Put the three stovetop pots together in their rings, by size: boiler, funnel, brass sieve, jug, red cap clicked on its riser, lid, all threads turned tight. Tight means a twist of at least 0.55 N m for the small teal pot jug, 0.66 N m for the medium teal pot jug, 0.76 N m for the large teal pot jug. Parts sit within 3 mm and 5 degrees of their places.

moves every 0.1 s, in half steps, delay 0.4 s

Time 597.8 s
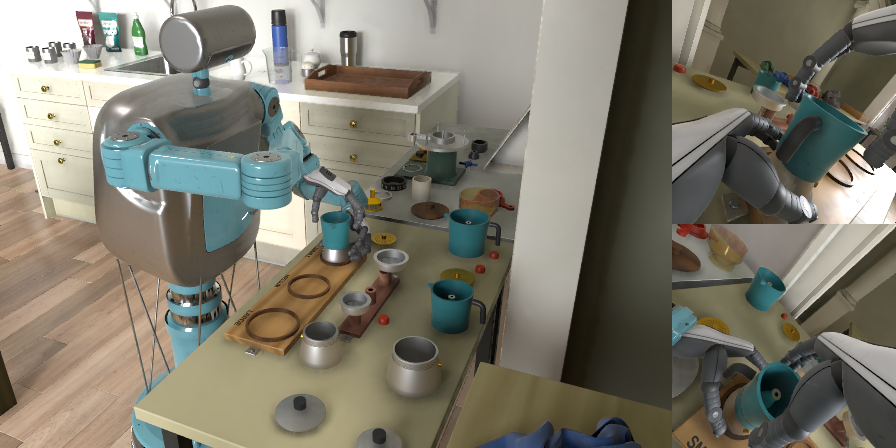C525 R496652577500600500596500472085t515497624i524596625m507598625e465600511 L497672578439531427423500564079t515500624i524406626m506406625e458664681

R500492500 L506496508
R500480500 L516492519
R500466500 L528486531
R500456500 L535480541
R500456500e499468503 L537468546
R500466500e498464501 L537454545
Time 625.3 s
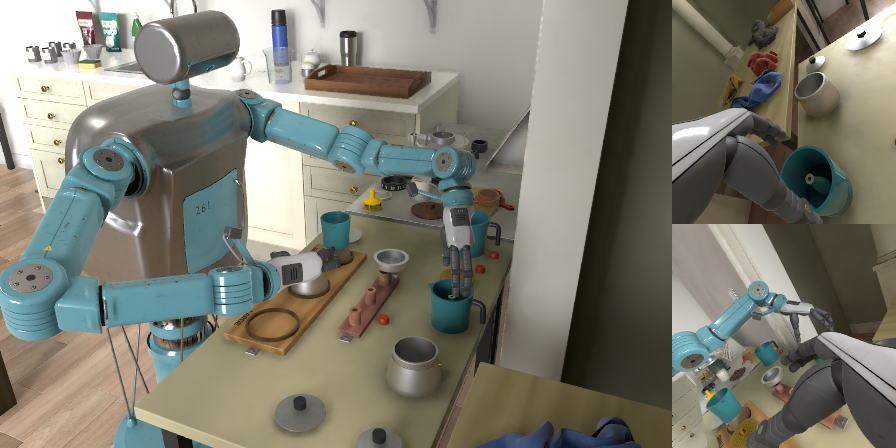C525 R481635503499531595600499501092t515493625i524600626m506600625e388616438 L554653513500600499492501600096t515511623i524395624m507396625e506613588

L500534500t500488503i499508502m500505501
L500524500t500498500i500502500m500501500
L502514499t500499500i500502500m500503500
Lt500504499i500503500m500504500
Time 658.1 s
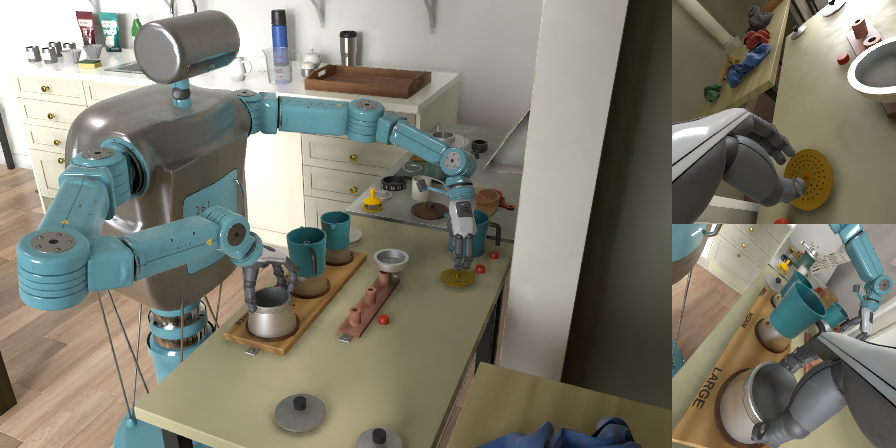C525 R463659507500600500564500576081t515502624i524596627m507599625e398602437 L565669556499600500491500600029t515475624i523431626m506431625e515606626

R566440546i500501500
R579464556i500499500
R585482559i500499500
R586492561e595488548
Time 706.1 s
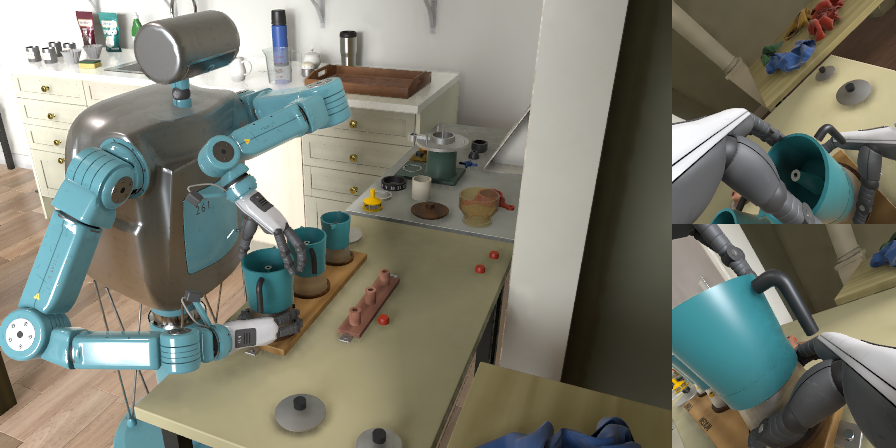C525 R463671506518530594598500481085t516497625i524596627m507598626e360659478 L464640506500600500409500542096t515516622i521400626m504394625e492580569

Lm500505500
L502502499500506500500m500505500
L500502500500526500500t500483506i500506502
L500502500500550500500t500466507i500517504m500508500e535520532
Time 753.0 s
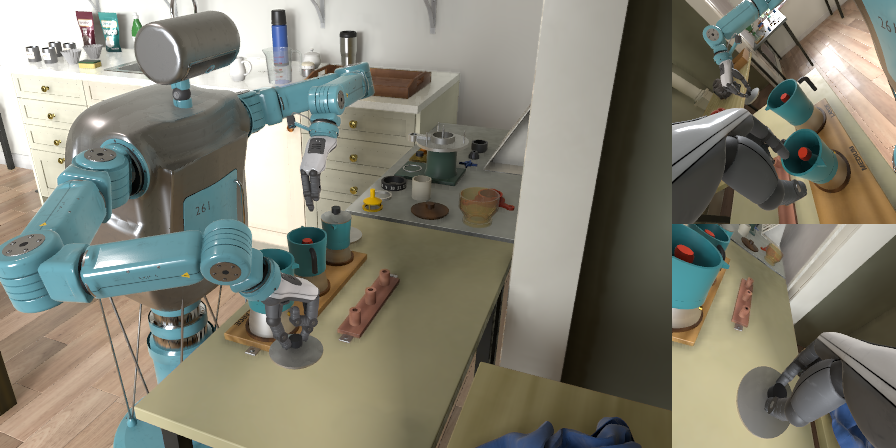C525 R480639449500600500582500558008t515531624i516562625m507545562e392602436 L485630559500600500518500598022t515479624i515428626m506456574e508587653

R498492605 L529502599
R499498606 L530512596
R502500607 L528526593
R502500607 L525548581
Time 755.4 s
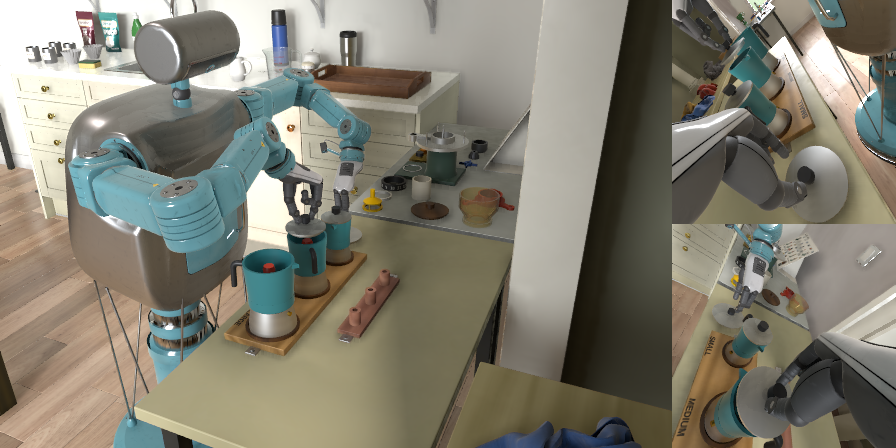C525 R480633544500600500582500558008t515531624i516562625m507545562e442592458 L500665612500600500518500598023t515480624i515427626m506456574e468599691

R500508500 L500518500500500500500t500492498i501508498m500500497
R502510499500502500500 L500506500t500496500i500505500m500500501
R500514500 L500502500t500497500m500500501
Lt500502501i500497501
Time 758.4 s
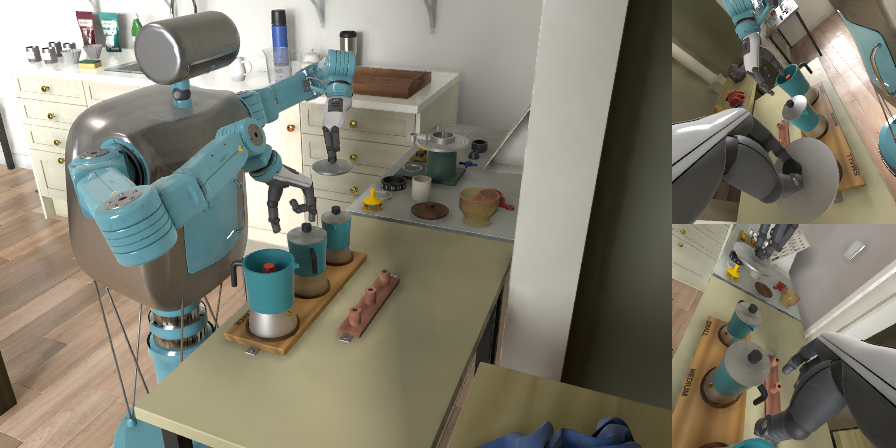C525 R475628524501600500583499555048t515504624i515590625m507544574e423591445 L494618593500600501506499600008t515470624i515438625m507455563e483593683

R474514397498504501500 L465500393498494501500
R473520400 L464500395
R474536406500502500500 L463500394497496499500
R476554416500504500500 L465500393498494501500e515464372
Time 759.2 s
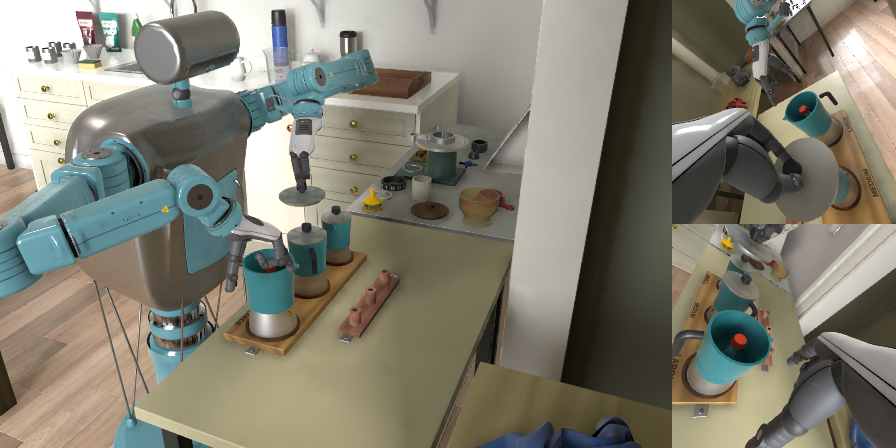C525 R463635481501600500586499551072t515488623i515606623m507544574e378598437 L478618548500600500500500600008t515470624i515438625m507455563e511577637

R500524500 L470524404498494501500e476500401
L474536417497494499500e475504414
L485542445497494499500
L495540476
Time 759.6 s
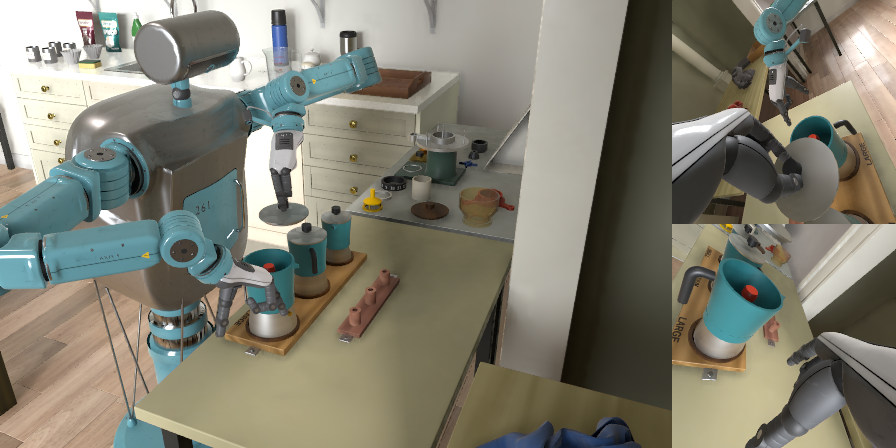C525 R460650471500600500587500549072t515488623i515606623m507544574e371600439 L470618525501600501496499600008t515470624i515438625m507455563e510572610

L503524492
hold
hold
L501500502
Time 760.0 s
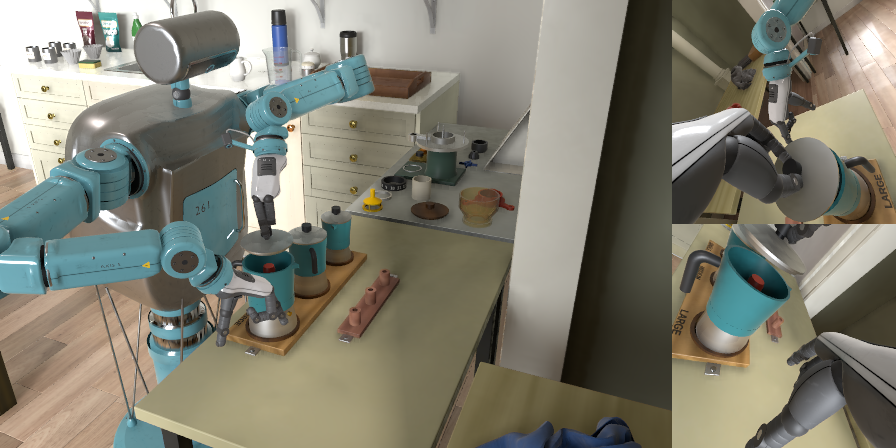C525 R460653471500600500587500549072t515488623i515606623m507544574e371600438 L463625508500600500492500600008t515470624i515438625m507455563e505573592

hold
hold
hold
hold
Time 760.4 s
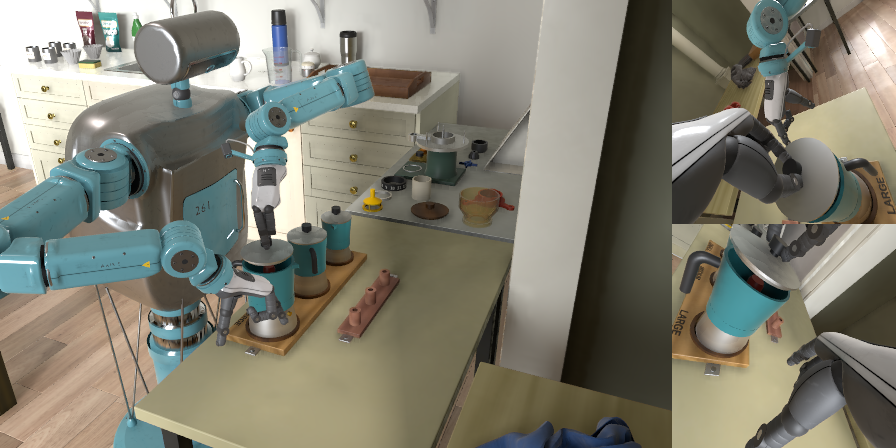C525 R460653471500600500587500549072t515488623i515606623m507544574e371600438 L464628507500600500491500600008t515470624i515438625m507455563e505575591

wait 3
L502506499
L502512499
L501512497501500502500
L499510498
L500510500
L500510500
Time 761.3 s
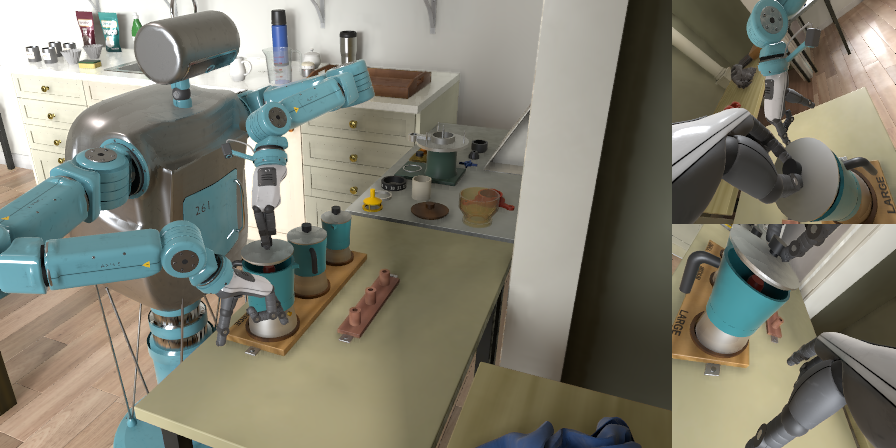C525 R460653471500600500587500549072t515488623i515606623m507544574e371600438 L464629507500600500491501600008t515470624i515438625m507455563e505575591

L500512500
L500512500
L500508500
hold
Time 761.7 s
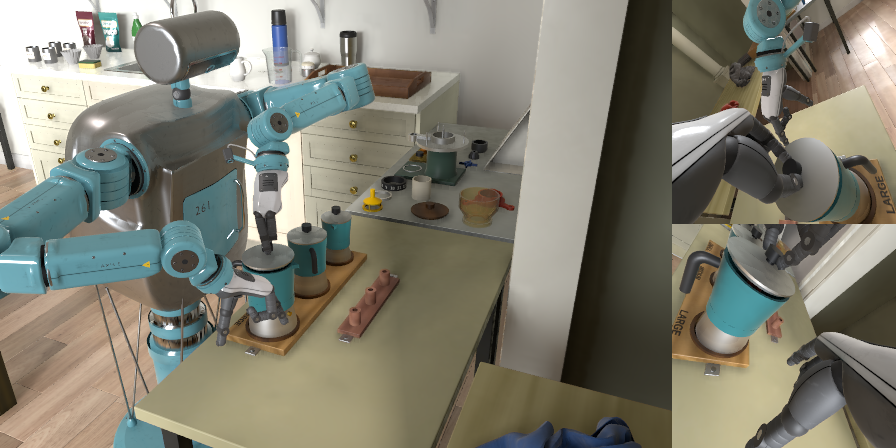C525 R460653471500600500587500549072t515488623i515606623m507544574e371600438 L464631507500600500491500600008t515470624i515438625m507455563e506577590

hold
hold
hold
hold
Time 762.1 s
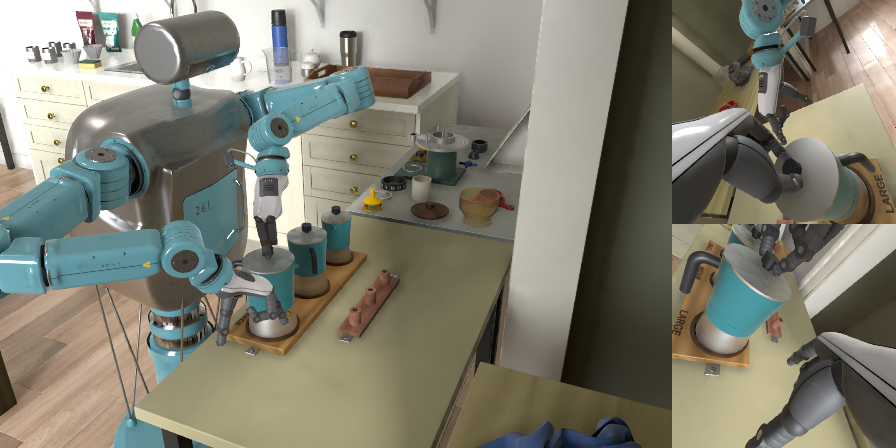C525 R460653471500600500587500549072t515488623i515606623m507544574e371600438 L464633507500600500491500600008t515470624i515438625m507455563e506578590

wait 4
L498500501
Lt501493498i501506498
L498500501t500498500i500502500
Lt500501500i500499500
Lt500502500i500499500
L500500500t500502500i500498500
Lt500502500i500498500
L500496500
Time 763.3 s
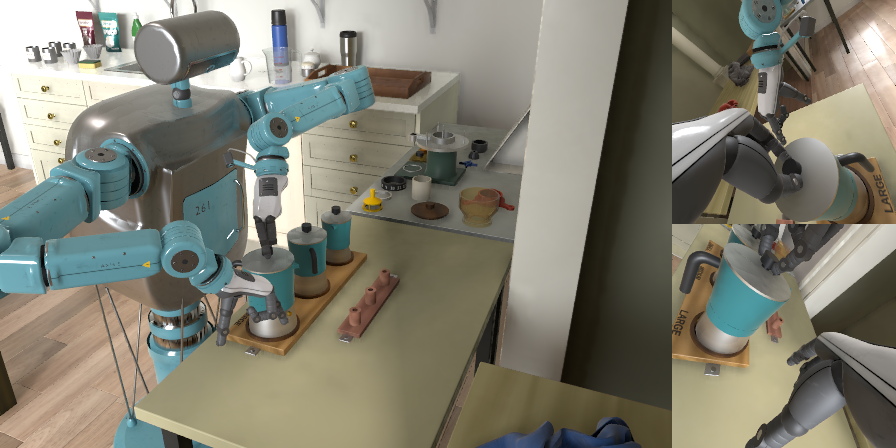C525 R460653471500600500587500549072t515488623i515606623m507544574e371600438 L464633507500600500491500600009t515470624i515437625m507455563e506578590

L500482500m500501503
L504470505t500503500i500497500m500501507
L521470526500498500500t501508500i500491500m500502507
L539478550500496500500t501513500i500486500m500500506e518482562
L556492571502496499500t501517500i500483500m500500505e525496581
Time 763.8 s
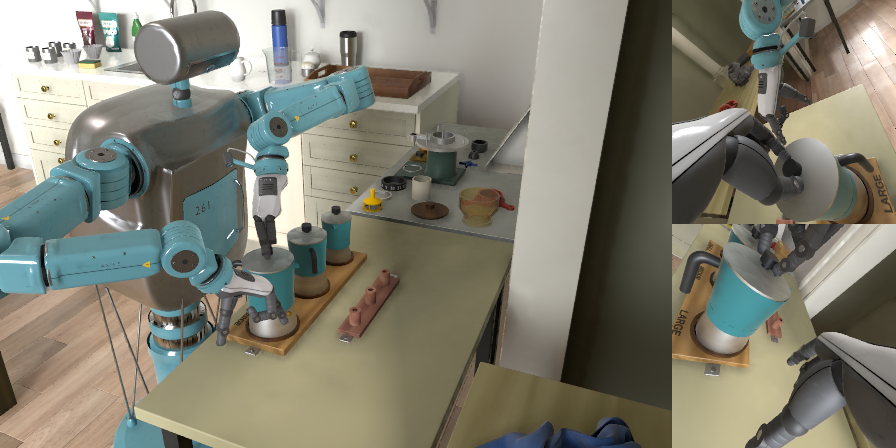C525 R460653471500600500587500549072t515488623i515606623m507544574e371600438 L464632507500600500491500600013t515473624i515434625m507455563e506578590

L562504581502494499500t500519500i500482500e527508595
L566512584500494500500t500519500i500482500e524516608
L567514586500496500500t500517500i500485500
L565516587500496500500t500516499i500486499
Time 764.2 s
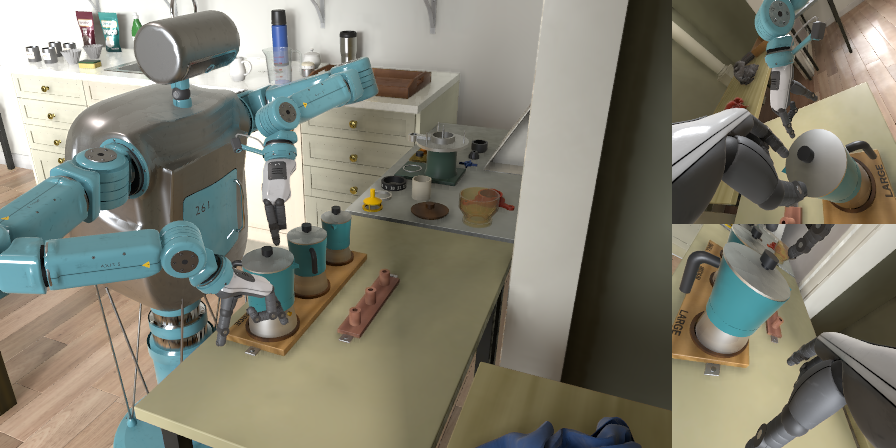C525 R460653471501600500587500549072t515488623i515606623m507544574e371600439 L469627514500600500490500599026t515482624i515424625m507457571e508574597

L564520585502494499500i500491498m500500501
L561526578502494499500
L554532568503496501500
L537534547503496501500
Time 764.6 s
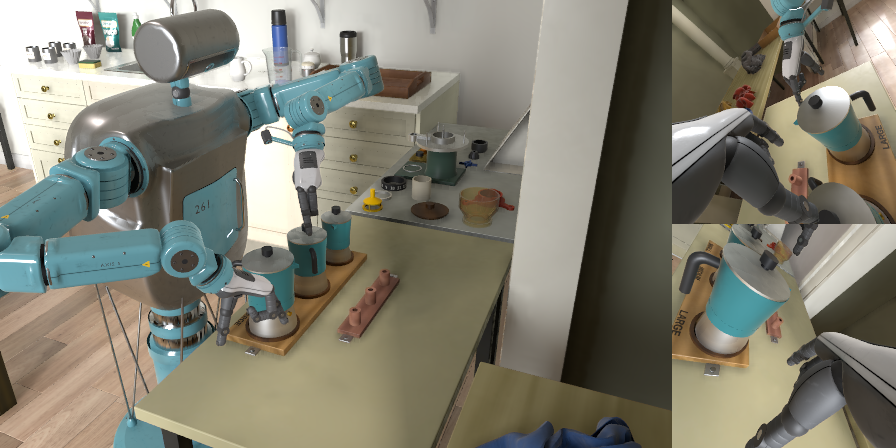C525 R460653471501600500587500549072t515488623i515606623m507544574e371600439 L483629533500600499486501599060t515504624i515402625m507457574e513577620

L521532526
L507520510
hold
hold
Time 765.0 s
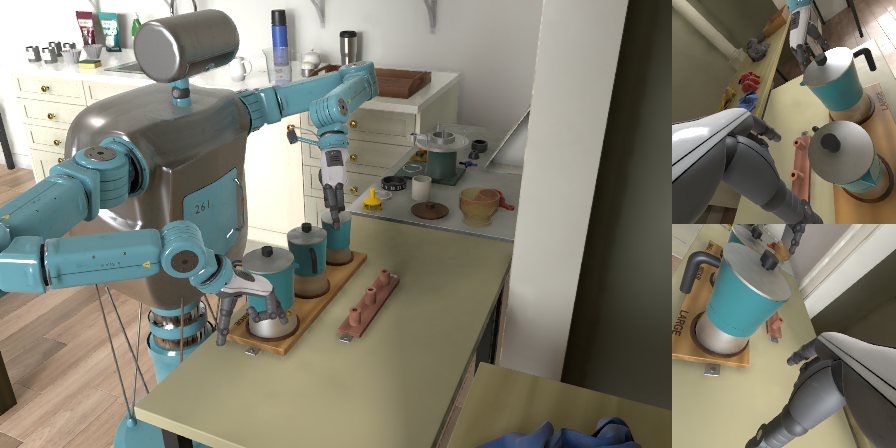C525 R460653471501600500587500549072t515488623i515606623m507544574e371600439 L496635548500600500482500598071t515512623i515395623m507457574e512585641

hold
hold
hold
hold
hold
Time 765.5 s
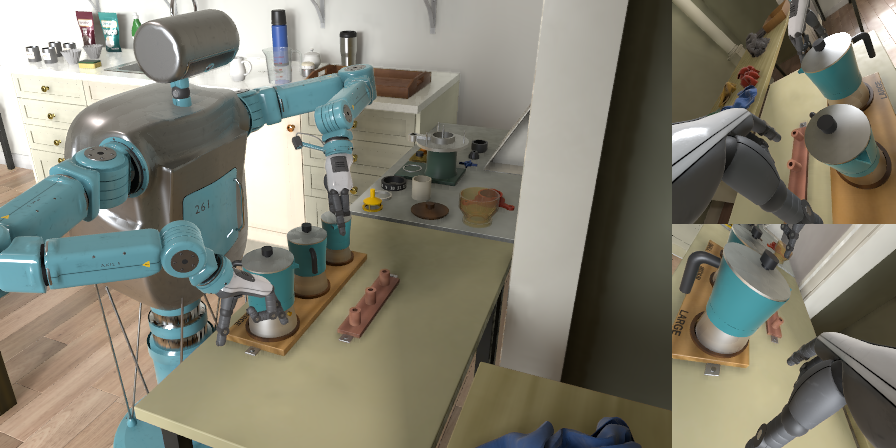C525 R460653471500600500587500549072t515488623i515606623m507544574e371600439 L497639550500600501482499598071t515512623i515395623m507457574e511588645

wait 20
L502488504
L505472511e493484514
L511454524e487478533
L518444538e479480545
L526446556e471490565
L534460572500500500500e462504575
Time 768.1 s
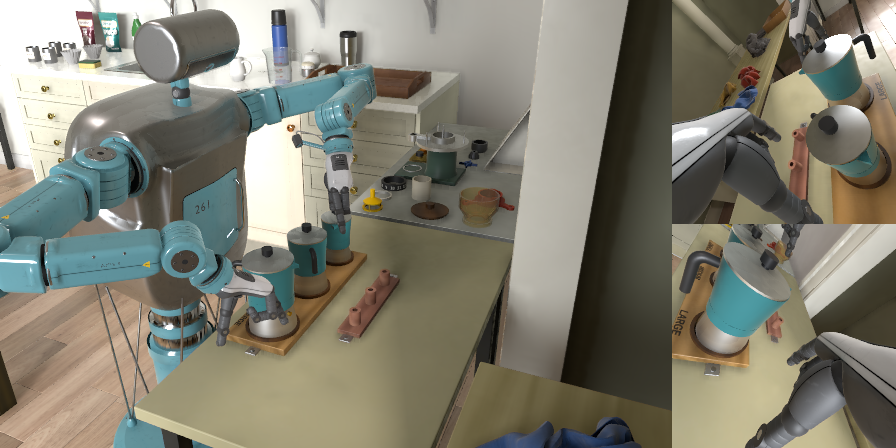C525 R460653471500600500587500549072t515488623i515606623m507544574e371600439 L497637551500600501482499598071t515512623i515395623m507457574e511587645

L538474581e457512578
L539482583
L537486580
L534488572
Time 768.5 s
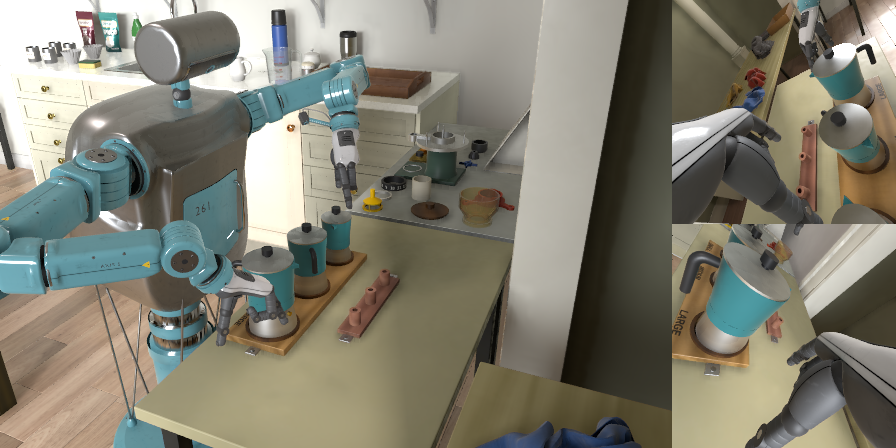C525 R460653471501600500587500549072t515488623i515606623m507544574e371601438 L502626560500600500482500598071t515512623i515395623m507457574e506584654

L526492554
L517494536
L508498516
L503500505
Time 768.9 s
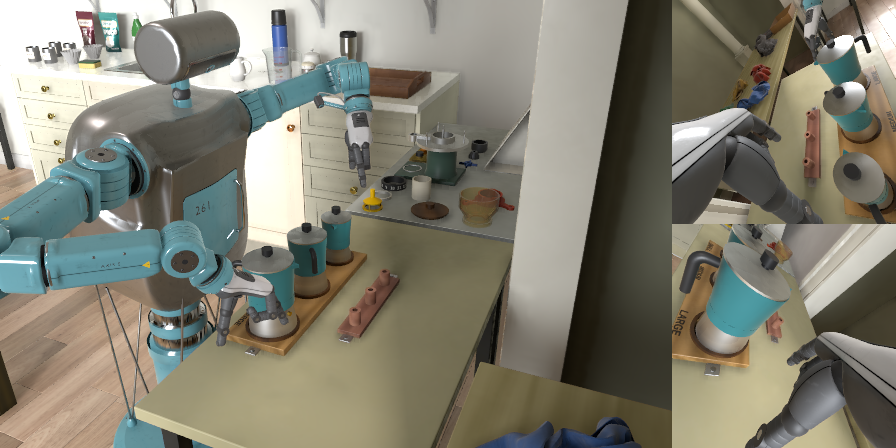C525 R460653471500600500587500549072t515488623i515606623m507544574e371600438 L510622578500600500482500598071t515512623i515395623m507457574e497587670

hold
hold
hold
hold
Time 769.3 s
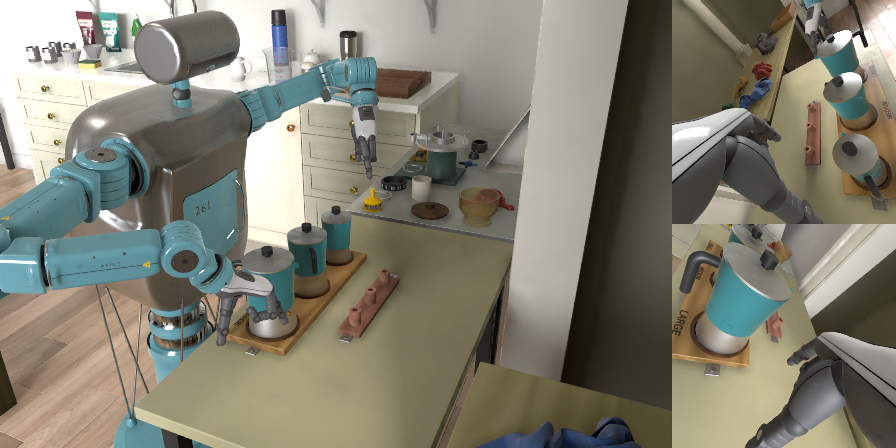C525 R460653471500600500587500549072t515488623i515606623m507544574e371600438 L513621584500600500482500598071t515512623i515395623m507457574e492590675

hold
hold
hold
hold
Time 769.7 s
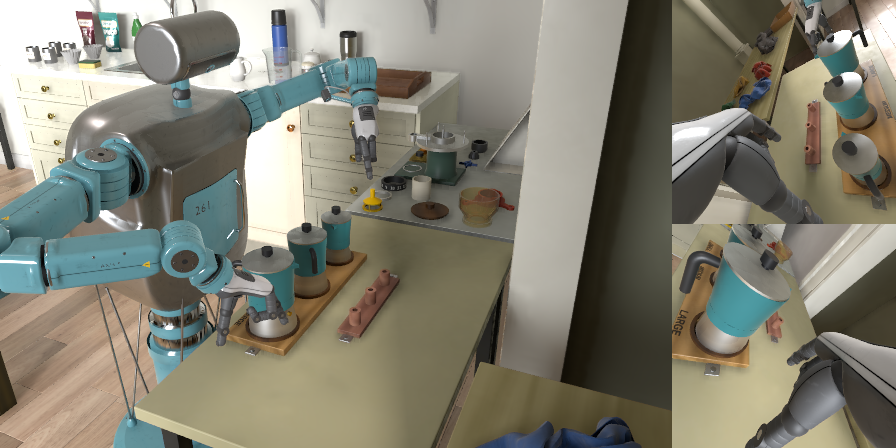C525 R460653471500600500587500549072t515488623i515606623m507544574e371600438 L513621584500600500482500598071t515512623i515395623m507457574e492590675

hold
hold
hold
hold
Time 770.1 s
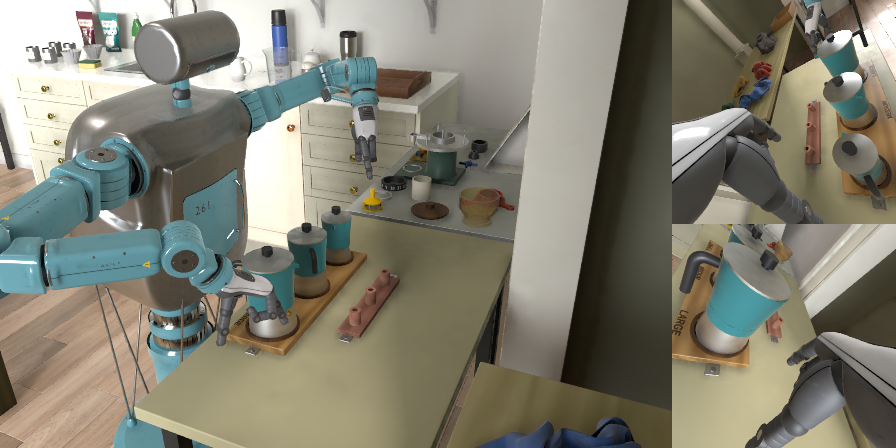C525 R460653471500600500587500549072t515488623i515606623m507544574e371600438 L513621584500600501482499598071t515512623i515395623m507457574e492590675

done
